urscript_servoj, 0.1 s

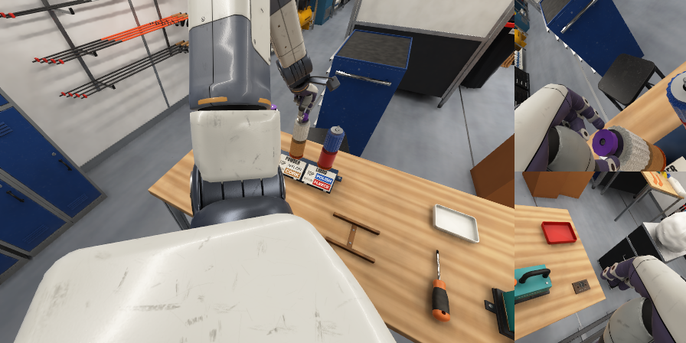R joints 99 32 -66 91 -113 98 -127, 612 -136 454, 0 0 -100, 100 0 0, 96, tips 15 -12 123, 21 106 124, 4 106 125, -13 107 122, -28 104 102. L joints -6 140 -54 113 30 -6 127, 344 639 239, 0 0 -100, -71 -71 0, 22, tips 15 -21 124, 15 -73 125, 6 -43 74, -10 -40 66, -22 -39 59. Torso joints 820. Base. Head 79 49. Camera 67 75 648, 13 64 -76, 98 -20 0
servoj([1.7313, 0.5631, -1.1568, 1.5969, -1.9776, 1.7101, -2.2219]) # right
rq_move(0) # right
set_thumb([0.015, -0.012, 0.123]) # right
set_index([0.021, 0.106, 0.124]) # right
set_middle([0.004, 0.106, 0.125]) # right
set_ring([-0.013, 0.107, 0.122]) # right
set_little([-0.028, 0.104, 0.102]) # right
servoj([-0.1117, 2.4510, -0.9503, 1.9681, 0.5187, -0.1025, 2.2231]) # left
rq_move(197) # left
set_thumb([0.015, -0.021, 0.124]) # left
set_index([0.015, -0.073, 0.125]) # left
set_middle([0.006, -0.043, 0.074]) # left
set_ring([-0.010, -0.040, 0.066]) # left
set_little([-0.022, -0.039, 0.059]) # left
set_torso([0.820])
set_base([0.000, 0.000, 0.0000])
set_head([1.3742, 0.8622])

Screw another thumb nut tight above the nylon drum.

servoj([1.7296, 0.5639, -1.1567, 1.5934, -1.9775, 1.7072, -2.2252]) # right
servoj([-0.1138, 2.4500, -0.9469, 1.9668, 0.5157, -0.1021, 2.2204]) # left
set_thumb([0.016, -0.022, 0.124]) # left
set_index([0.015, -0.072, 0.125]) # left
set_middle([0.006, -0.044, 0.074]) # left
set_ring([-0.010, -0.040, 0.065]) # left
set_base([0.000, 0.000, -0.0002])
set_head([1.3714, 0.8623])
